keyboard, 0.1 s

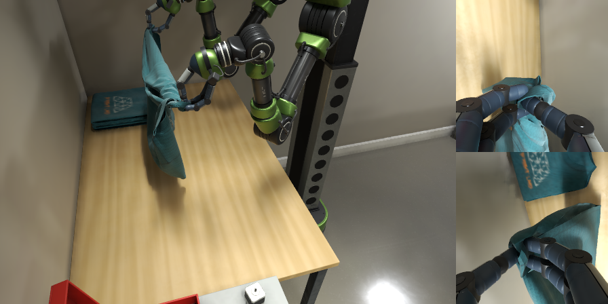R -283 442 1279, -56 81 -18, 82 57 6, 2, tips 0 -20 143, 12 -1 144, -12 -2 144. L -110 441 731, -56 81 -17, -81 -58 -7, 0, tips 0 -4 142, 12 -13 143, -12 -5 146. Base. Camera 1716, 1 64 77, 100 -1 0

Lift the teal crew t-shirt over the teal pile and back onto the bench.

R> s1 x2 L> s1 B -20 25 0.2
